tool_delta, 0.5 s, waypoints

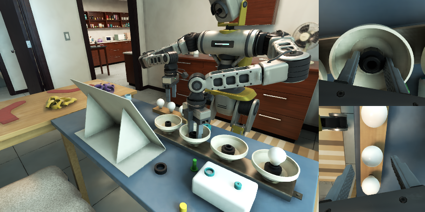R 52 340 886, 1 100 1, -45 1 -89, 65. L 125 384 591, 0 100 0, 45 0 -89, 41. Base. Camera 450, -1 40 92, 100 4 0

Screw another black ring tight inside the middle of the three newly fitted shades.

R500500500500500500500 L500500500500500533510
